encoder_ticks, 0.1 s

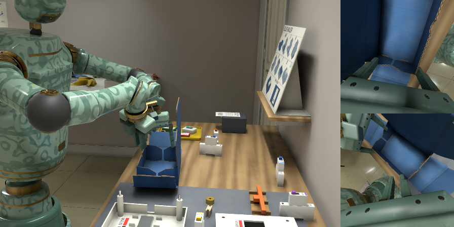R joints 90 45 -86 113 115 -76 32, 455 -89 138, -1 47 -88, 81 -51 -28, 15. L joints 78 30 -81 107 98 -110 22, 481 101 65, 16 0 -99, -99 -2 -16, 100. Torso joints 270. Base. Camera 679 -1213 533, -11 96 -25, 99 12 1
3070,2560,1072,3336,3355,1183,2416,15,2936,2390,1122,3269,3161,792,2296,100,270,0,0,2048

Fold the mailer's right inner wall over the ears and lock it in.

3064,2606,1071,3382,3247,1225,2498,15,2927,2387,1123,3249,3166,800,2277,98,270,0,0,2048
